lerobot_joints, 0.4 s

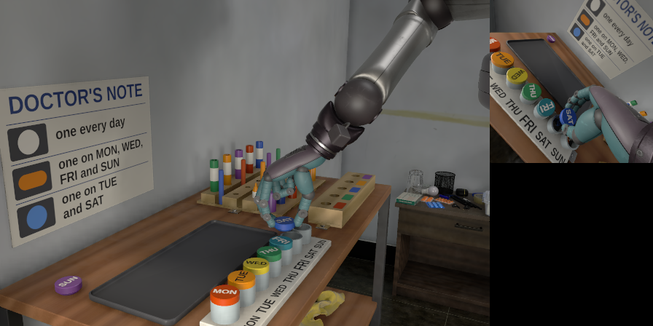R joints 67 92 52 124 20 -50 -93, 444 -27 67, 1 0 -100, 100 5 1, 30, tips 15 24 124, 25 68 125, 6 69 125, -10 42 56, -22 42 51. Torso joints 805. Base. Camera 320 747 362, 24 -94 -24, -97 -25 0
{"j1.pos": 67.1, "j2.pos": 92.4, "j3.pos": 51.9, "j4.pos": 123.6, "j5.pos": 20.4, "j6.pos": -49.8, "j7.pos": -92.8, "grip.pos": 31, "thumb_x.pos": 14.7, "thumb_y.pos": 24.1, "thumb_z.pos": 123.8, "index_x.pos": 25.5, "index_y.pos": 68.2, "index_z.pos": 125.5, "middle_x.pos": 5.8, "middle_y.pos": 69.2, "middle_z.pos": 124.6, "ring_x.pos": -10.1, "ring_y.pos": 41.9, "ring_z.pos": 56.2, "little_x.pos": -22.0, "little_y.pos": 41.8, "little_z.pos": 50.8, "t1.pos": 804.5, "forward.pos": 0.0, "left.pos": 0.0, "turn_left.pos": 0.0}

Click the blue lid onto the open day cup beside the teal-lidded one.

{"j1.pos": 67.6, "j2.pos": 93.3, "j3.pos": 50.8, "j4.pos": 125.0, "j5.pos": 18.9, "j6.pos": -51.5, "j7.pos": -91.8, "grip.pos": 15, "thumb_x.pos": 20.0, "thumb_y.pos": 65.4, "thumb_z.pos": 105.0, "index_x.pos": 21.2, "index_y.pos": 45.2, "index_z.pos": 117.3, "middle_x.pos": 5.2, "middle_y.pos": 48.5, "middle_z.pos": 115.7, "ring_x.pos": -10.5, "ring_y.pos": 41.4, "ring_z.pos": 56.9, "little_x.pos": -21.6, "little_y.pos": 41.8, "little_z.pos": 50.7, "t1.pos": 804.8, "forward.pos": 0.1, "left.pos": 0.1, "turn_left.pos": 0.0}
